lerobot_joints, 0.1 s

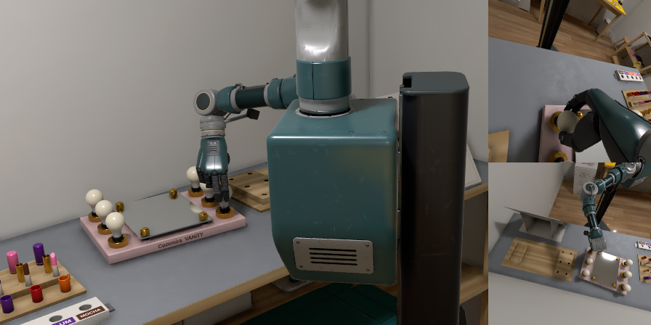R joints 70 84 -80 67 111 -91 -119, 385 -572 94, 4 -25 -97, -17 95 -25, 36, tips 15 21 124, 25 71 126, 7 72 125, -10 40 59, -21 39 53. Torso joints 679. Base. Camera -60 856 677, 25 -91 -32, -97 -24 -7
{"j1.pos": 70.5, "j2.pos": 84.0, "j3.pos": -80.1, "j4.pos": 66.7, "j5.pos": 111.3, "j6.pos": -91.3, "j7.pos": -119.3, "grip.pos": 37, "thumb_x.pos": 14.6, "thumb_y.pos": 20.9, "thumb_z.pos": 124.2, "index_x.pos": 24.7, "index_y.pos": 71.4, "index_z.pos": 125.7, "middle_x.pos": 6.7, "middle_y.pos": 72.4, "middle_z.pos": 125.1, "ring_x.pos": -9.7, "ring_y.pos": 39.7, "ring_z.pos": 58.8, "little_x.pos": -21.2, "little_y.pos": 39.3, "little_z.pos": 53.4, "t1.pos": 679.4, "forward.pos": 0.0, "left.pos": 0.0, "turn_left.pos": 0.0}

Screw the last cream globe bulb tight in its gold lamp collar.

{"j1.pos": 67.7, "j2.pos": 88.4, "j3.pos": -79.2, "j4.pos": 70.7, "j5.pos": 115.9, "j6.pos": -79.1, "j7.pos": -92.8, "grip.pos": 22, "thumb_x.pos": 16.0, "thumb_y.pos": 40.0, "thumb_z.pos": 120.0, "index_x.pos": 22.8, "index_y.pos": 60.2, "index_z.pos": 123.4, "middle_x.pos": 6.3, "middle_y.pos": 62.2, "middle_z.pos": 122.0, "ring_x.pos": -9.8, "ring_y.pos": 40.3, "ring_z.pos": 57.5, "little_x.pos": -21.1, "little_y.pos": 40.4, "little_z.pos": 52.2, "t1.pos": 679.4, "forward.pos": 0.1, "left.pos": 0.1, "turn_left.pos": 0.0}
